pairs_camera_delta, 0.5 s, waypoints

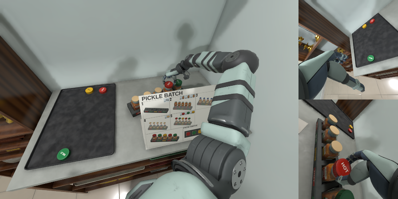R 132 -109 773, -1 67 74, -95 -24 20, 48, tips 14 7 104, 20 68 105, 5 67 105, -9 36 47. L -383 185 261, 0 66 75, 62 59 -51, 81, tips 13 10 103, 18 -89 104, 3 -89 105, -11 -90 102. Base. Head -39 49. Camera 640, 0 -66 -75

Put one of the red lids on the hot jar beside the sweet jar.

R: position x=+0 y=+4 z=+4 grip=-15 thumb thumb_x=+0 thumb_y=+18 thumb_z=-2 index index_x=-1 index_y=-10 index_z=-1 middle middle_x=+0 middle_y=-10 middle_z=-2 ring ring_x=+0 ring_y=+0 ring_z=+0 | L: position x=+0 y=+0 z=+0 rotation rx=+0.1 ry=+0.0 rz=+0.0 | base forward=+0 left=+0 turn_left=+0.0 | head pan=+0.1 tilt=+0.0
